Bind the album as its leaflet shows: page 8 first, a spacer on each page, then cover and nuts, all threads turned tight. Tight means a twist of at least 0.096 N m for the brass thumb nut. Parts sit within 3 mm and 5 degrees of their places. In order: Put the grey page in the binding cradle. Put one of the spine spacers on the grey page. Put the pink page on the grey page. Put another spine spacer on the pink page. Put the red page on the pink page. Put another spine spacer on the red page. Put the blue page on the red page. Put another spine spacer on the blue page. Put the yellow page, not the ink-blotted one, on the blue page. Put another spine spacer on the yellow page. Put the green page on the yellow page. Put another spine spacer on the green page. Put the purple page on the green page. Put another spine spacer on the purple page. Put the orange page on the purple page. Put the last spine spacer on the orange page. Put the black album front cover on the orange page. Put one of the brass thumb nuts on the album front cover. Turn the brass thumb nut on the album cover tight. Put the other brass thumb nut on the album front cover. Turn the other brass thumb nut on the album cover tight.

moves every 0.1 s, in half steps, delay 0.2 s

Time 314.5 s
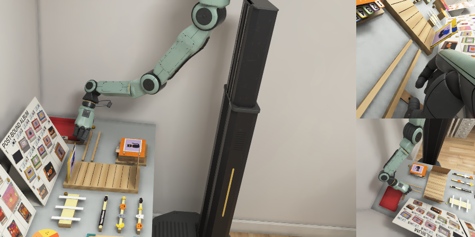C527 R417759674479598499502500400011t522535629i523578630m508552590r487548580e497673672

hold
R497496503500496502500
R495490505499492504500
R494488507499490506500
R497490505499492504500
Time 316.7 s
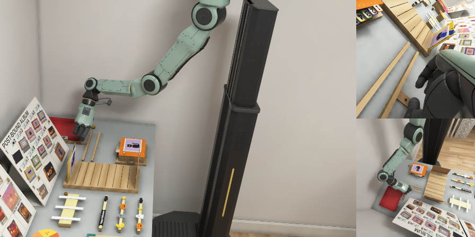C527 R417759674479598499504500400011t522535629i523578630m508552590r487548580e497672673

R500530500500502500500
R500524500
R500518498
R500510500
hold
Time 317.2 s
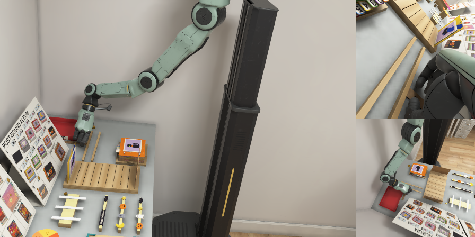C527 R417766674479598499503499400011t522535629i523578630m508552590r487548580e493670674

hold
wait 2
R500498500
R500494500
R500488500
R500478500
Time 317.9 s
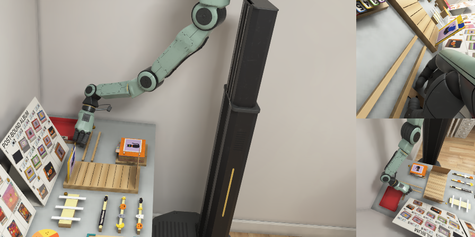C527 R417765674479598499503499400011t522535629i523578630m508552590r487548580e493670674

R500470500
R500468498
R500472500
R500484500
hold
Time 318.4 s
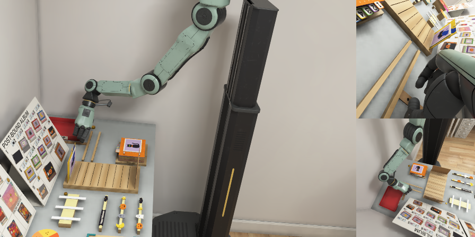C527 R417758674479598499503500400011t522535629i523578630m508552590r487548580e497673672

hold
R500512500
R500524500500498500500
R500530500
R500530500
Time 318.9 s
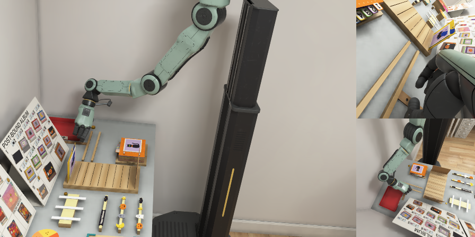C527 R417760674479598499503499400011t522535629i523578630m508552590r487548580e496672673

R500524500
R500518500
R500508500
hold
hold
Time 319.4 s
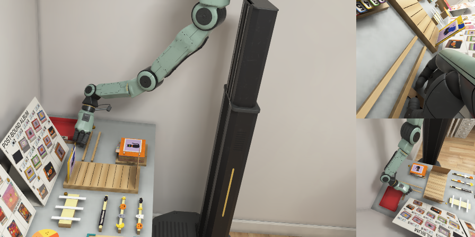C527 R417766674479598499504499400011t522535629i523578630m508552590r487548580e492669675

Rt500503500i500497500
Rt500505500i500495500
hold
Ri501495500
Ri501495500
Rt500496500i500499500
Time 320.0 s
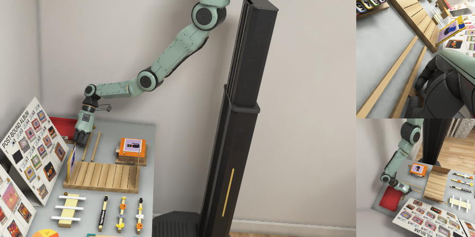C527 R417766674479598499504500400004t522539629i524573631m508552590r487548580e493670674

Rt500499499i500499499m500500499r500500499
Rt500502498i500497498m500500496r500500496
Rt501507498i501494498
Ri501494498m500500496r500500496
Rm500500496r500500497
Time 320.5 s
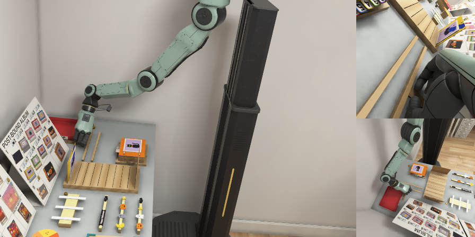C527 R417766674479598499504500400005t522538628i524571630m508552587r487548578e493670674

R500502500t500504499i501496499m500500496r500500497
Rt500503499i501497499m500500496r500500497
R500500500t499499502i499500502m500500507r500500506
Rt499502502i499498502
Rt499503502
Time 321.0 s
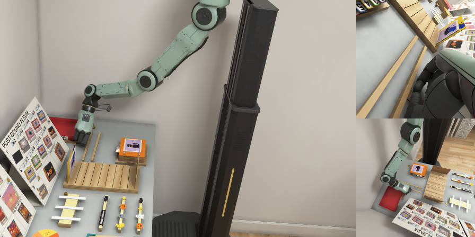C527 R417766674479598499504499400000t523545626i526564628m508552581r487548573e492670675

Ri500498501
Rt500503501i500501500
R500500500t500497501i499505500
R500492502t500492501i499508499
R501484504t501487501i499510500
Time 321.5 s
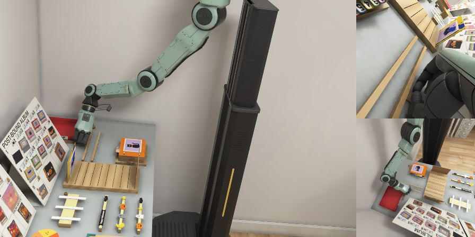C527 R417766674479598499504500400000t522548628i525566631m508552590r487548580e493670674

R500480510t501488501i499510500
R499486512t500494500
R498494508500498498500
hold
hold
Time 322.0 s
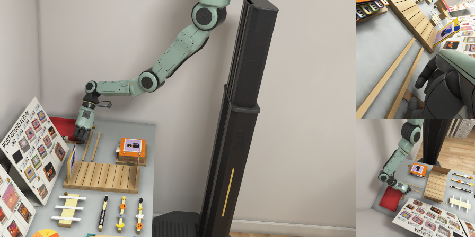C527 R417762676480598499504500400012t522535629i523578631m508552590r487548580e494670675

hold
R500510498500496500500
R503522497500490500500
R500522498
R500518500
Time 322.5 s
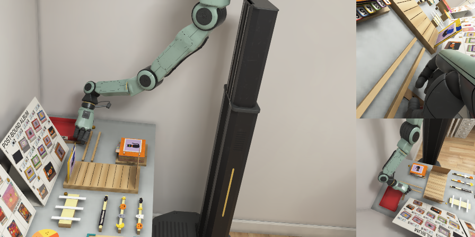C527 R417765676480598498508500400011t522535629i523578631m508552590r487548580e490668676

hold
hold
Rt500502500i500499501
Rt500505500i500496501
hold
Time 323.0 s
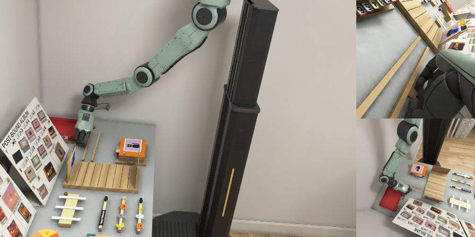C527 R417766676480598498509500400010t522536629i523578630m508552590r487548580e488666677

Ri500496501
R501502502i500496501
R501502502t500501500i500496501
Rt500497499i500500501
Rt500500498i500499499m500500498r500500498
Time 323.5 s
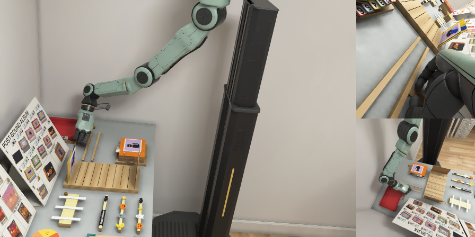C527 R417766676480598498509500400005t522539629i524573631m508552590r487548580e489666677

R502502500t501503498i501497498m500499496r500500496
Rt501506498i501494498
Rt501504499i501496499m500500496r500500496
Rt500503499m500500496r500500497
Rm500500496r500500497
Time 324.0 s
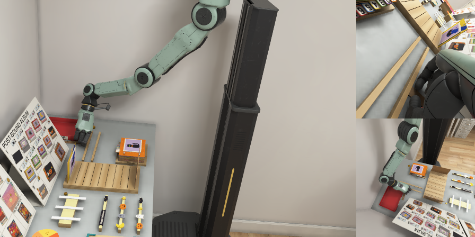C527 R417766676480598498509500400004t522539628i524572630m508552585r487549575e489667677

Rm500501497r500501498
Rr500501498
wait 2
R500498500e500496500
R500484500e500484500
R500466500e502470499
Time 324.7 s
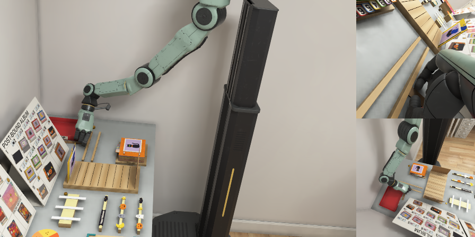C527 R417766676480598498509500400004t522539628i524572630m508553581r487550572e489667676

R500454500t501503500i500498500m500500499e507466498
R500502500t501503500i500497500m500500498r500501499e495492503
Rt500504499i500497499m500500497r500501498e496516501
R500510500t500504499i500496499m500501497r500501497
Rt500504499
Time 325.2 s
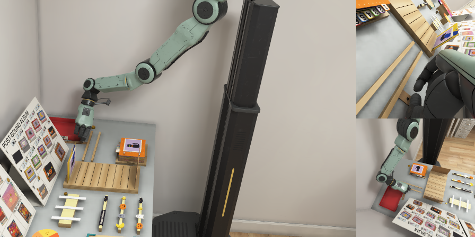C527 R418763675480598498509500400000t523544627i525567629m508553580r487550571e489663676

Ri500497500m500501498r500501498
Rt500502500
R500486500499500498500t500500501i500501500m500500501r500500501
R498468500498500493500t500494502i499507501m500501504r500498506
R498446500497498489500t500489502i498513502m500499510r500500508
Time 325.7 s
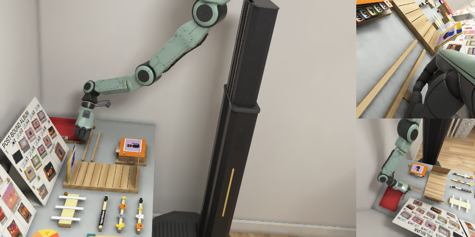C527 R417761676481598498509499400000t523547627i525564629m508554576r487551568e490664676

R500428500496498484500t499488501i498512501m500499506r500498509
R500432500498498485500t500492501i499508501m500500504
R498450500497498487500t500497500m500499505r500498504
R498470500
hold
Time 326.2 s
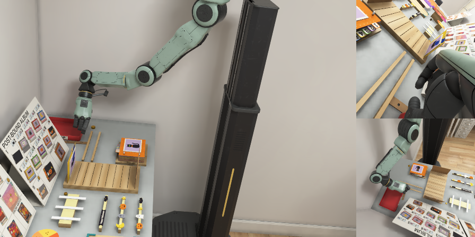C527 R418745676492600495510495401012t522535629i523578631m508553586r487548579e489664676

hold
hold
R500506500
R500520500e498516501
R500536500e498534500
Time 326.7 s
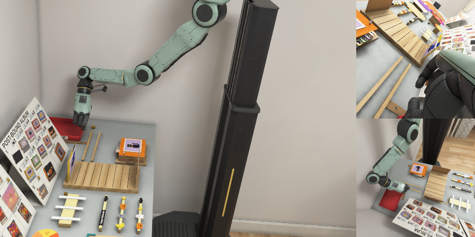C527 R418744675493600494510495401011t522535629i523578631m508552589r487548580e488663676

R500548500e498540501
R498546500e498538501
R500540500e500540500
R500536500e502540500
R500530500e504542499
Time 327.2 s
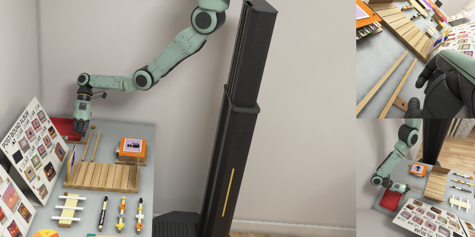C527 R417755675493600494510495401011t522535629i523578631m508552589r487548580e488673676

R500514500e505532497
hold
hold
hold
hold
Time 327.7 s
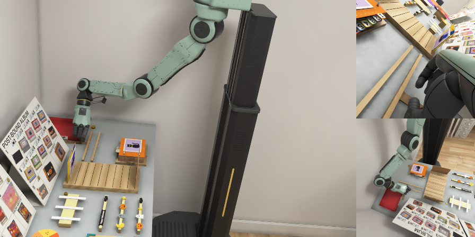C527 R417760675493600494510495401011t522535629i523578631m508552589r487548580e489680676

R500514500
R500524500
R500526500
R500522500
R502518500
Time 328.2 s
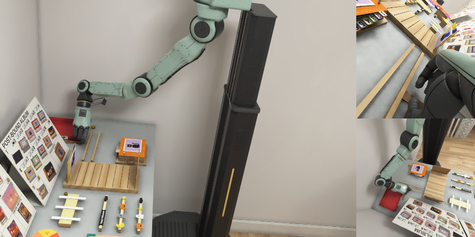C527 R417763676493600494510495401011t522535629i523578631m508552589r487548580e487678677

R500512500
hold
hold
hold
hold
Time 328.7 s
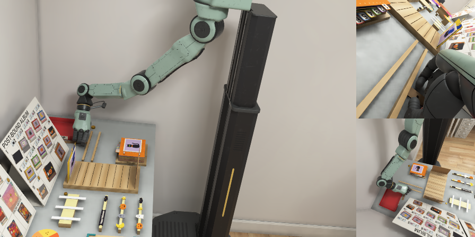C527 R417767676493600494510495401011t522535628i523578631m508552589r487548580e485677677

Rt500501501i500498500
Rt500505500i501495500
hold
Ri501495500
Ri500495500
Rt500497500i500499500
Rt500499499i500498499m500500499r500500498
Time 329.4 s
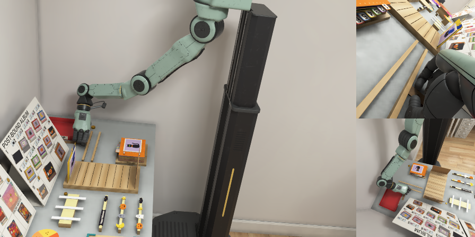C527 R418766675493600494510495401005t522539629i524573631m508552589r487548580e485677677

Rt501503498i501497498m500500496r500500496
Rt501505498i501494498
Rm500500496r500500496
Rm500500496r500500497
Rt500506498m500500496r500500497
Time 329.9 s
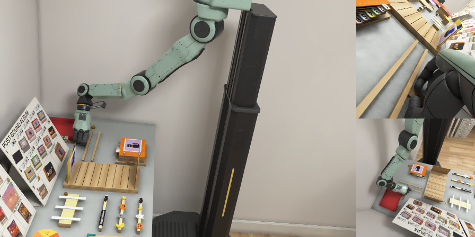C527 R418767675493600494510495401005t523538628i524572630m508552584r487548575e485677677

Rm500500496r500501497
R500500500m500500496r500501497
R500494498
R500486498m500500497r500501497
R499478498
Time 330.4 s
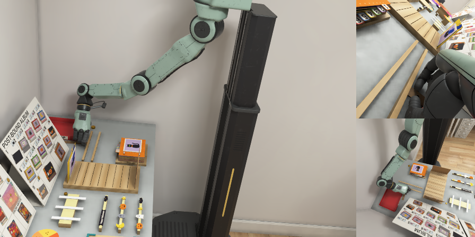C527 R418766675493600494510495401005t522538628i524572631m508552578r487549571e486677677

R501476496m500501498r500501498
R501484496r500501498
hold
hold
hold
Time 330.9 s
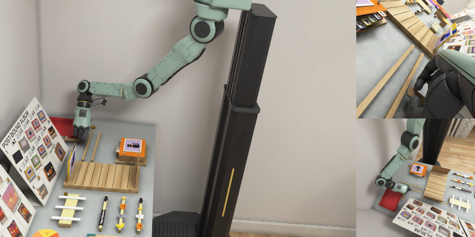C527 R418762675493600494510495401005t522538628i524571631m508553576r487551567e488679676

R500496500
R500486500e500486500
R500472500e498468501
R500458500e500460500
R500450500e504462499
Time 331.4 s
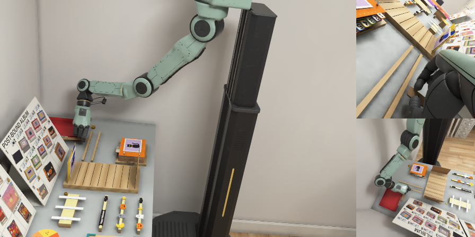C527 R417757675493600494510495401005t522538628i524571631m508553576r487551567e488676676

R500450500e502462499
R502458500e500460500
R500462500e498458500
R500462500e500460500
R500462500e500460500
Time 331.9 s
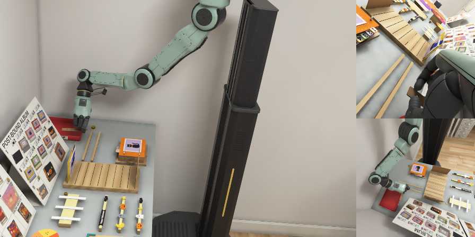C527 R418745675493600494510495401005t522538628i524571631m508553576r487551567e489665676

R500460500e500460500
R500460500e500460500
R500462500e500460500
R500472500e496458501
R500484500e495466503
